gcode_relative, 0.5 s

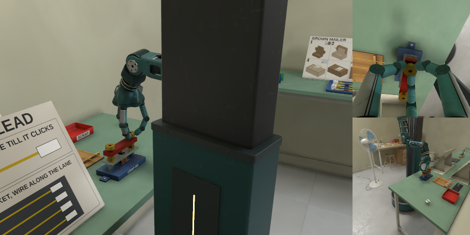R 40 422 104, 0 -4 -100, -9 -100 4, 24, tips 0 -21 151, 15 9 150, -19 11 151. Base. Camera -626 -338 514, 72 61 -34, 65 -76 1

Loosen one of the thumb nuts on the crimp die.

G91 G1 X-0.4 Y-0.1 Z1.2 A-0.2 B0.2 C0.5 S10.2
M100 (thumb) 0.0 -8.8 3.8
M100 (index) 8.3 6.6 4.7
M100 (middle) -10.0 7.0 4.3
